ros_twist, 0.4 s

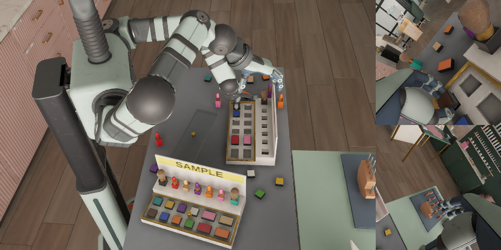R 462 -189 449, 0 0 -100, 100 0 0, 81, tips 13 -10 103, 18 89 104, 3 90 105, -11 90 102. L 496 175 40, 2 0 -100, -26 -96 0, 24, tips 12 -21 104, 20 -57 105, 5 -57 105, -8 -36 47. Base. Camera 217 -915 1120, 4 69 -72, 98 -17 -10

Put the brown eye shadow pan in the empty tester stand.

right_twist: {linear: {x: 0.000, y: 0.000, z: 0.000}, angular: {x: 0.00, y: 0.00, z: 0.00}}
right_gripper: {position: 0.081}
right_thumb: {thumb_x: 0.000, thumb_y: 0.000, thumb_z: 0.000}
right_index: {index_x: 0.000, index_y: 0.000, index_z: 0.000}
right_middle: {middle_x: 0.000, middle_y: 0.000, middle_z: 0.000}
right_ring: {ring_x: 0.000, ring_y: 0.000, ring_z: 0.000}
left_twist: {linear: {x: 0.000, y: -0.001, z: -0.014}, angular: {x: 0.00, y: 0.00, z: 0.00}}
left_gripper: {position: 0.009}
left_thumb: {thumb_x: 0.000, thumb_y: 0.000, thumb_z: 0.000}
left_index: {index_x: 0.000, index_y: 0.000, index_z: 0.000}
left_middle: {middle_x: 0.000, middle_y: 0.000, middle_z: 0.000}
left_ring: {ring_x: 0.000, ring_y: 0.000, ring_z: 0.000}
cmd_vel: {linear: {x: 0.000, y: 0.000}, angular: {z: 0.000}}
